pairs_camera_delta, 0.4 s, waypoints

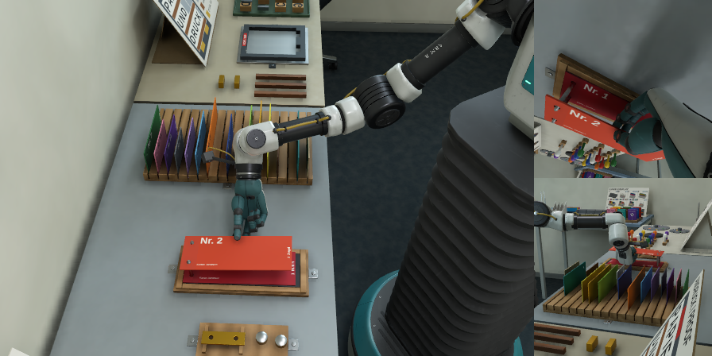R -66 135 1201, -12 78 -62, 14 63 76, 0, tips 15 40 124, 24 52 125, 6 54 125, -10 43 56, -22 42 51. Base. Camera 1853, 0 -68 -74

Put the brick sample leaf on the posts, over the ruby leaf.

position x=+1 y=+9 z=+9 rotation rx=+0.2 ry=+0.2 rz=-0.2 thumb thumb_x=+3 thumb_y=+12 thumb_z=-4 index index_x=-2 index_y=-8 index_z=-3 middle middle_x=+0 middle_y=-4 middle_z=-2 ring ring_x=+0 ring_y=+0 ring_z=+0 little little_x=+1 little_y=-1 little_z=+1 | base forward=+0 left=+0 turn_left=+0.0
